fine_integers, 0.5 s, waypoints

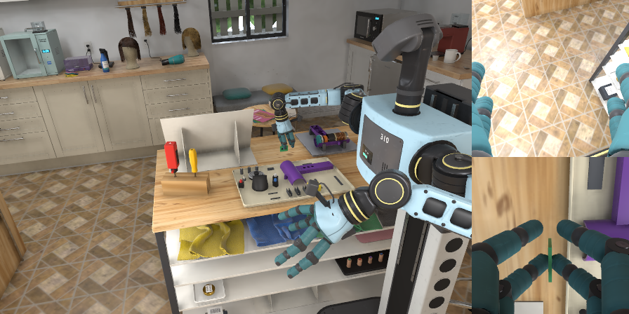R 192 -603 89, -20 0 -98, -1 100 1, 11, tips 19 -14 131, 19 14 131, -19 7 130, -19 -8 130. L 462 276 316, 75 -25 -61, -32 -95 0, 112, tips 19 66 131, 19 -66 131, -19 -66 131, -19 66 131. Base. Camera 625 792 793, -12 -88 -46, -98 16 -6
19203,-60283,8945,170,-29427,-88,1129,1859,-1399,13103,1857,1351,13071,-1857,659,13014,-1857,-751,13043,46187,27607,31617,26599,-4319,13167,11170,1857,6603,13108,1857,-6610,13104,-1857,-6611,13103,-1857,6607,13105,0,0,0

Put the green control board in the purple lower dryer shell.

6031,-70003,11395,174,-29335,-9,1169,1859,-1427,13126,1857,1381,13081,-1857,-898,12152,-1857,828,12248,46224,27609,31601,26599,-4310,13161,11170,1857,6611,13104,1857,-6612,13102,-1857,-6611,13102,-1857,6615,13100,4,-3,4
